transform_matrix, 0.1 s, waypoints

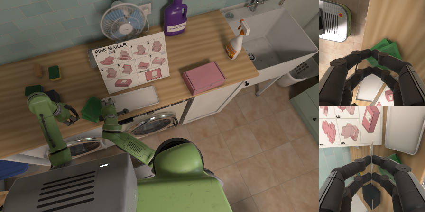R 506 -17 1077, 79 -1 -61, -61 0 -79, 0, tips 18 -6 146, 18 5 147, -18 5 146, -18 -7 146. L 502 177 1059, 3 -15 -99, 98 19 0, 0, tips 19 5 146, 18 -8 146, -18 -5 146, -18 8 146. Base. Camera 64 -123 2021, 34 -14 -93, -34 -94 2
right matrix: -0.005 -0.612 0.791 0.506 -1.000 0.000 -0.006 -0.017 0.004 -0.791 -0.612 1.077; gripper: 0.000; thumb: 0.018 -0.006 0.146; index: 0.018 0.005 0.147; middle: -0.018 0.005 0.146; ring: -0.018 -0.007 0.146
left matrix: -0.191 0.981 0.031 0.502 0.969 0.194 -0.153 0.177 -0.157 0.000 -0.988 1.059; gripper: 0.000; thumb: 0.019 0.005 0.146; index: 0.018 -0.008 0.146; middle: -0.018 -0.005 0.146; ring: -0.018 0.008 0.146
base: 0.000 0.000 0.000

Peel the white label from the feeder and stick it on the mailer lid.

right matrix: -0.005 -0.612 0.791 0.506 -1.000 0.001 -0.005 -0.019 0.003 -0.791 -0.612 1.077; thumb: 0.018 0.004 0.141; index: 0.018 -0.008 0.140; middle: -0.017 -0.006 0.141; ring: -0.018 0.005 0.141
left matrix: -0.184 0.982 0.035 0.502 0.970 0.188 -0.153 0.176 -0.157 0.006 -0.988 1.059; thumb: 0.019 0.003 0.145; index: 0.018 -0.005 0.145; middle: -0.018 -0.001 0.145; ring: -0.018 0.005 0.144
base: -0.009 -0.119 0.009
